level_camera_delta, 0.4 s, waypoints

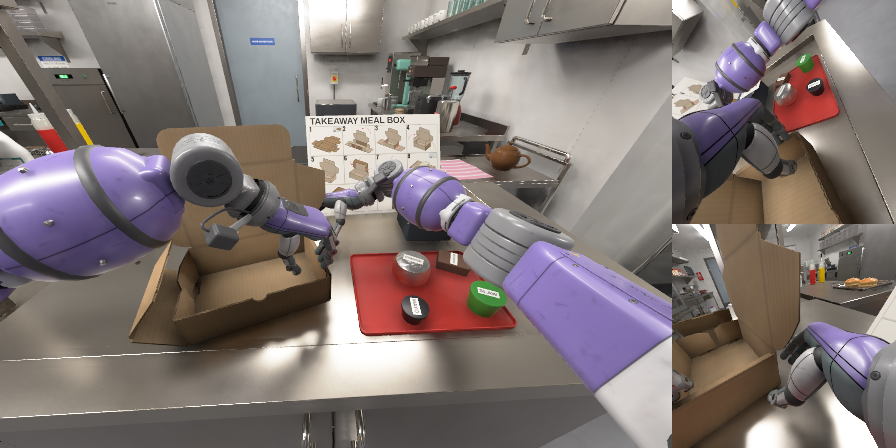R -47 325 437, -44 71 -56, -85 -13 50, 55, tips 15 12 124, 21 82 126, 4 82 125, -13 83 121. L -46 284 289, -1 100 9, -92 2 -39, 34, tips 15 -22 124, 21 -72 126, 4 -71 125, -12 -71 122. Base. Head -14 34. Camera 1273, 0 56 83, 100 0 0

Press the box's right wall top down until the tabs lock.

R494500488500500500501t500500500i500500500r500500500 L498512500499500503503t500500500i500494501m500500500r500500500 B500500500
